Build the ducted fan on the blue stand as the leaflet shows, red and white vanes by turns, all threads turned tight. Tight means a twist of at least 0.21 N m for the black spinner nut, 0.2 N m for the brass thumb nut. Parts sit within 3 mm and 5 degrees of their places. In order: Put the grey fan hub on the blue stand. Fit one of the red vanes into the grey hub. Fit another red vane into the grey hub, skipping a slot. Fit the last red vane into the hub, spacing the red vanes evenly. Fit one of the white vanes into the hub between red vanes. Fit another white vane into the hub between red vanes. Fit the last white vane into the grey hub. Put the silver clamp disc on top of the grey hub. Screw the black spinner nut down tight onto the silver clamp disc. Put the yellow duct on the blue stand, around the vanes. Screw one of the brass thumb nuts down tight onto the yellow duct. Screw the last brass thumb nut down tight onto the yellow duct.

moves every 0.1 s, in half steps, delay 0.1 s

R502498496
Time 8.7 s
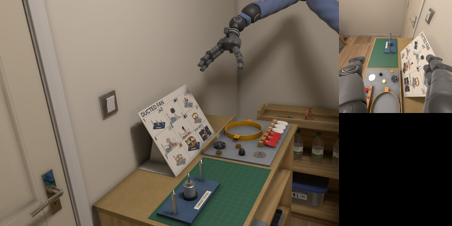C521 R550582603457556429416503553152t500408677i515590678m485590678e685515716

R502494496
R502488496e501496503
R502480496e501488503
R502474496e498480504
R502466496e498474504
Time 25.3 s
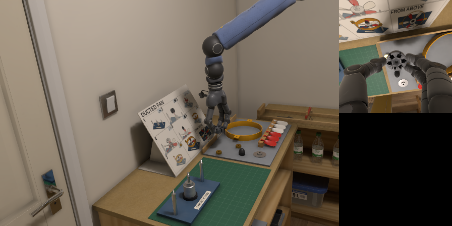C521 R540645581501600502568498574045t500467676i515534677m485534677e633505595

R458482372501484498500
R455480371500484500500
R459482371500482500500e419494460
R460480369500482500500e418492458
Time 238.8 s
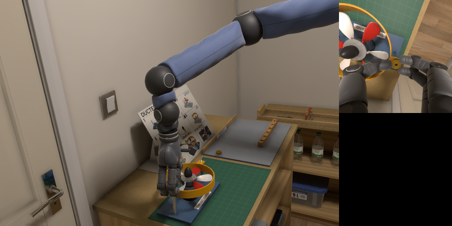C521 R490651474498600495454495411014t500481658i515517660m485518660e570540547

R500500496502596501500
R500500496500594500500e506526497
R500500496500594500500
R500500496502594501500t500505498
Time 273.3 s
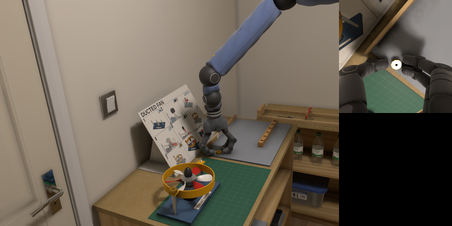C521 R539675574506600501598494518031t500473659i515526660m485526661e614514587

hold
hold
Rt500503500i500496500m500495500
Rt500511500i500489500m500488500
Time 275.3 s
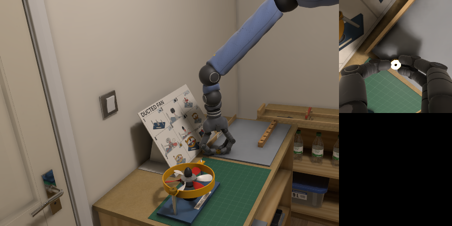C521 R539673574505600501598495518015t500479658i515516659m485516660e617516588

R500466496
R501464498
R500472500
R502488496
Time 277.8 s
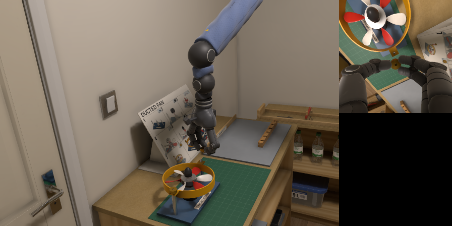C521 R519644521494600505449493586014t500479658i515516660m485516660e593498574

R503504499t500504499i500496498m500494497
R501496498499500502500
hold
hold
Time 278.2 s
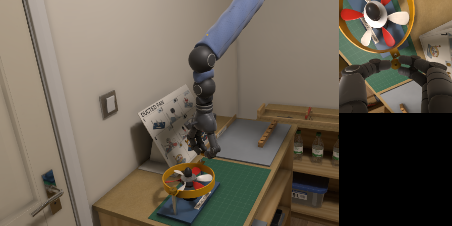C521 R520646521494600505449493586015t500479658i515516660m485516660e593499575

hold
hold
hold
hold
hold
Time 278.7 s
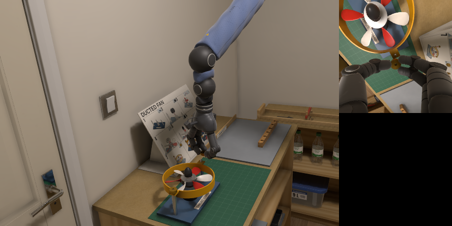C521 R519646521494600504449493586015t500479658i515516660m485516660e594499575

R493498492
R486502488501500503500
R486510488500500504500
R493514492
R498512495
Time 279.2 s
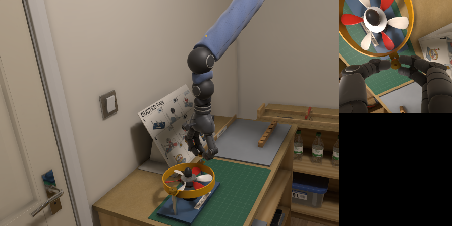C521 R517647519492600504450492586015t500479658i515516660m485516660e592501574

R499506497
R501502498
R504502497
R504504497502500501500
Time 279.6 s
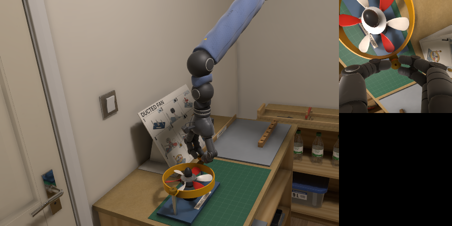C521 R516649519492600504450492586015t500479658i515516660m485516660e592502573

R502506496t500505498i500495497m500493496
Rt500506498i500494497m500492496
hold
Rt500507497
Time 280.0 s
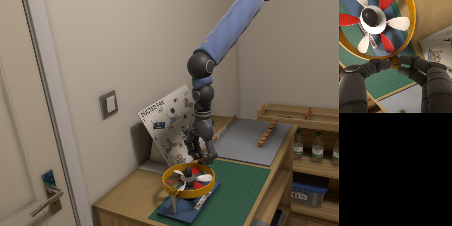C521 R516650519491599505450491586015t500479659i515516660m485516660e591503573

hold
R503498499
R503502499
R503506499
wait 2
R504502497498540499500
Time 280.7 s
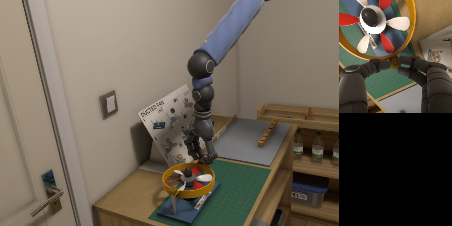C521 R516651519491599505450491586015t500479659i515516659m485516660e591503573

R502500496498580499500
R502500496500596500500e488528492
R502498496500598500500
R500500496500600500500
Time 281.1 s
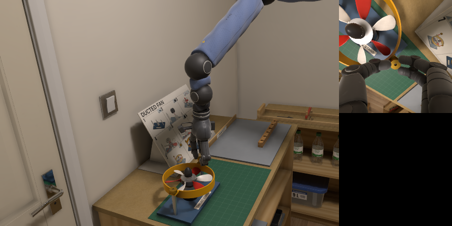C521 R516651519495600508501492600015t500479659i515515659m485516660e590508572

R502500496500600500500
R501500494500600500500
R501500494500604500500e497532496
R501498494500606500500
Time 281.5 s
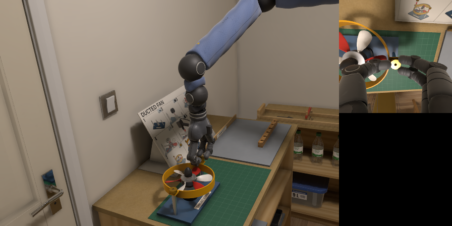C521 R516651519502600509568492573015t500479659i515516659m485516660e589514571

R501500494500606500500
R498500495499606502500
R498500495499606502500
R498500495499606502500e520532510
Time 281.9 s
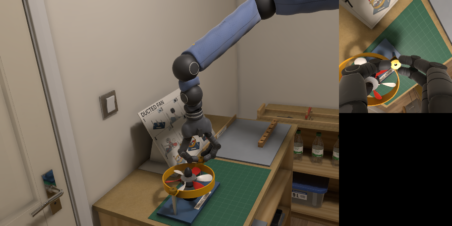C521 R516651519507600505599493514015t500479659i515516659m485516660e590520572

R498500495499608502500
R498500495501606503500
R498500495501606503500
R498500495501604503500
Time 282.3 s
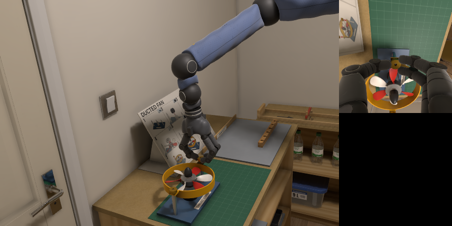C521 R516651519508600499580493440015t500479659i515516659m485516660e595526574

R497500496501604503500e526532511
R496500495501602503500
R496500495501602503500
R497500496501602503500e528526512
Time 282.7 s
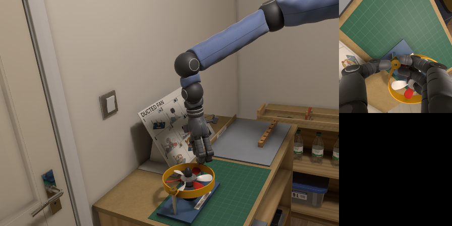C521 R516651519503600494508494401015t500478659i515516659m485516660e602534578

R497500496501600503500
R496500498502598501500
R496500498502598501500
R499500497504598502500
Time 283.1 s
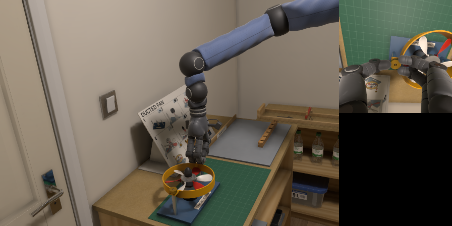C521 R516651519498600494440494420015t500478659i515516659m485516660e607540579

R499500497504596502500e509518500
R498500499502596501500
R499498497500594500500
R501498498501594498500
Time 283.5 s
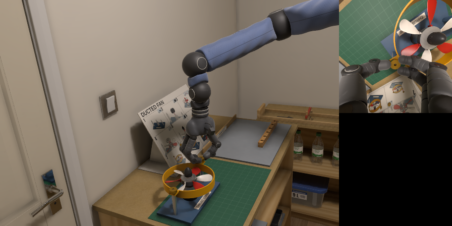C521 R516651519494600498403494479015t500478659i515515659m485515660e608544579

R501500498503594499500i500496499m500494498
R501500498503594499500t500503499i500498500m500497499e491512491
R502500496503594499500t500499500i500501500m500501500
R501500498501582498500t500498500i500502500m500502500
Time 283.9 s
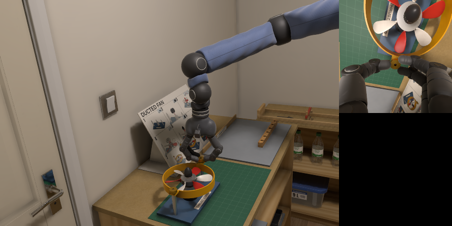C521 R516651519495600502411494545015t500478659i515515659m485516660e607547577

R501500498500548500500t500497500i500503500m500503500
Rt500496500i500505500m500504500
R502496496t500496500i500507501m500506500
Rt500499500
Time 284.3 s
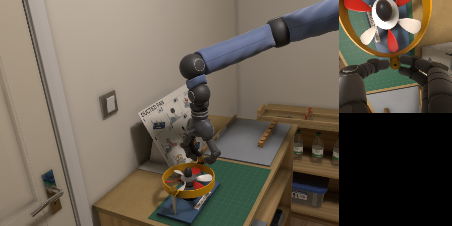C521 R516651520496600504428495570023t500474659i515519659m485520660e606548576

hold
Rt500502500
R500496496t500501499
hold
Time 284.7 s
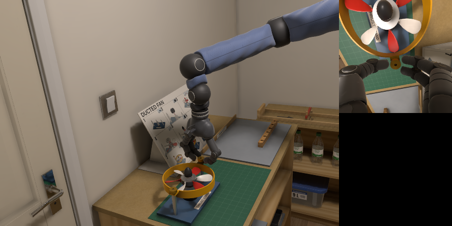C521 R516651519496600504428495569027t500474659i515523660m485523660e606548576

hold
R503496495501460498500
R503494495501420498500
R503494495500406500500e508482511
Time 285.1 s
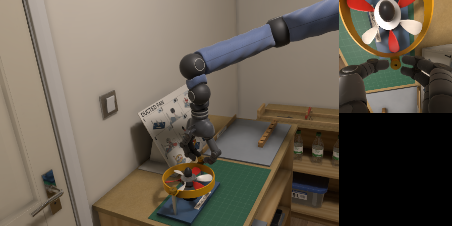C521 R516651519496600503416495554027t500474658i515523660m485523660e606547577

R504494497500406500500
R503494499500406500500
R500494500498406499500
R500496500498406499500e501478507
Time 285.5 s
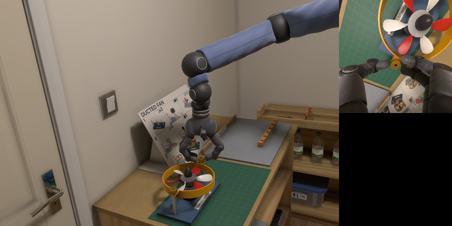C521 R517650519495600501400495496027t500474658i515523660m485524660e607544578

R498496499500406500500
R501498498500404500500
R499498497498402499500
R501498498501402498500
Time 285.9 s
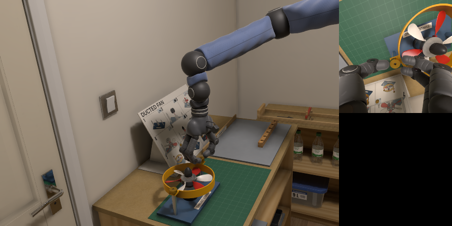C521 R516650519496600496432495427027t500474658i515523660m485524660e606539579

R499496497500402500500e484476496
R498496499500402500500
R498496499500404500500
R499496497500402500500
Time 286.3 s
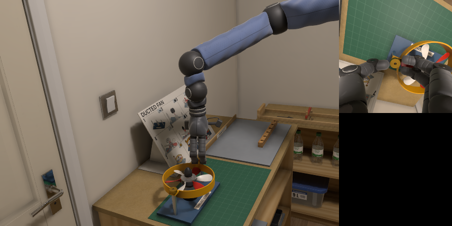C521 R516650519500600495498495400027t500474658i515523660m485524660e603534578

R500496496500400500500e476474490
R500498496501398498500
R500496496501398498500
R500498496500398500500
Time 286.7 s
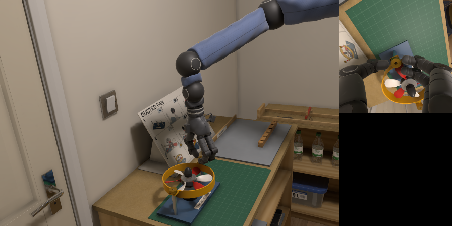C521 R516650519504600496566495425027t500474658i515523660m485524660e598528576

R499496497500398500500e475474487
R502496496500398500500
R500494496500398500500
R503498495501400498500e478470486
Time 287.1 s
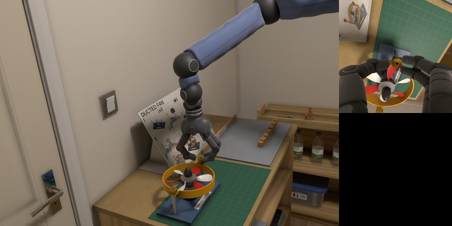C521 R515650519505600499598495481027t500474658i515523660m485524660e595523574

R501496494501398498500
R501496494500396500500
R504498497498394499500
R504498497498396499500e489470494
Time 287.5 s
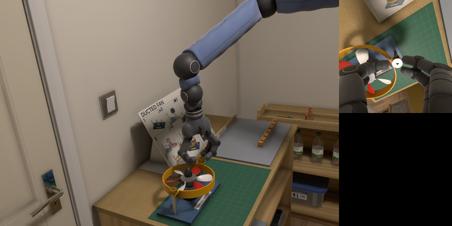C521 R515650518504600504579495561027t500474658i515523660m485524660e590516572

R504496497500398500500
R502496496500398500500
R502496496500398500500
R505498496500398500500t500505500i500496500m500495499
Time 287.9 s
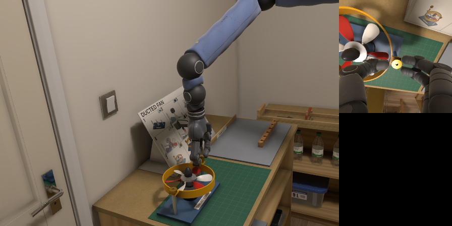C521 R516650518501600506515494599027t500474658i515523660m485524660e588509571

R504498497500398500500
R504498497498408499500t500505500i500495500m500495500e496472495
R502498496498446499500t500503500i500495500m500499500
R499496497500480500500t500503500i500496500m500501500
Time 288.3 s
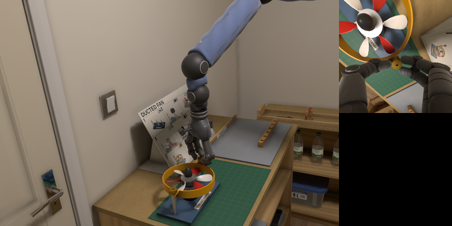C521 R516650518498600505454494588018t500479658i515520660m485520660e588504571

Rt500503500i500497500
Rt500500499i500500499m500498499
Rt500502498i500498499m500495498
R501498498500502500500t500503498m500494498
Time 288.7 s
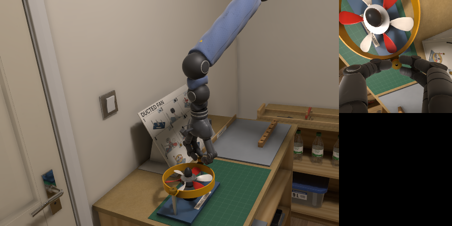C521 R516650518497600505446494584016t500480658i515517659m485520660e588502570

R502498496500528500500t500501499i500499500m500496499
R500496496500566500500t500502499i500498500m500495499
R500498496500592500500t500503499i500497499m500494498
R500498496502602501500t500504499
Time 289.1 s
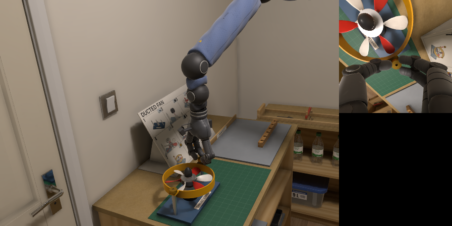C521 R516650518499600505474495597014t500481658i515515659m485520661e589507571

R500498496502604501500t500504498i500497498m500493497
R500498496500604500500t500504498i500496498m500492496e504536502
R503500495500602500500t500505498
R503500495502604501500
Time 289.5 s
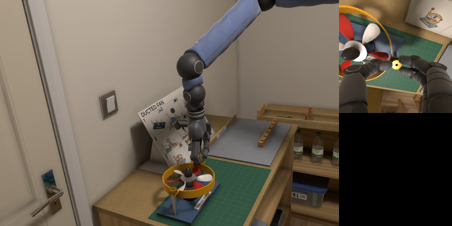C521 R515650519503600505548495588014t500481658i515515660m485520661e590513572

R503498495502606501500
R503500495500606500500t500504498e512532506
R502500492500604500500
R502500492502602501500
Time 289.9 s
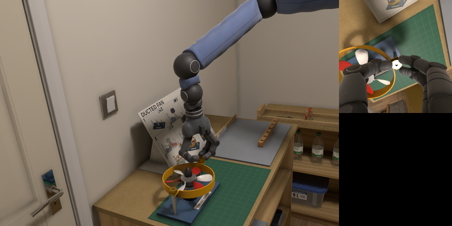C521 R515650520505600502595495530014t500482658i515515660m485520661e592520573

R502500492502602501500
R500500491500602500500
R500498491500602500500e517534507
R500498491502604501500e520532508
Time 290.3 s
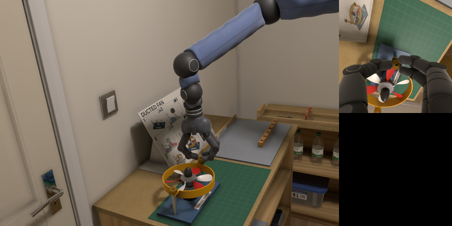C521 R516650520505600498590494457014t500481658i515515659m485520661e597527576

R498498490502602501500e520530508
R498498490499602502500e522530509
R497498492499602502500e520528508
R497498492500600500500
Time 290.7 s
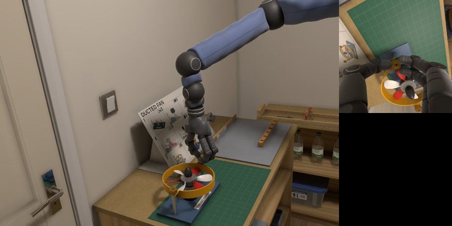C521 R517650520502600495536495407014t500481658i515515659m485519660e602532578

R497498492502598501500
R496498491502598501500
R497498494499600502500
R497498494499600502500e512522502
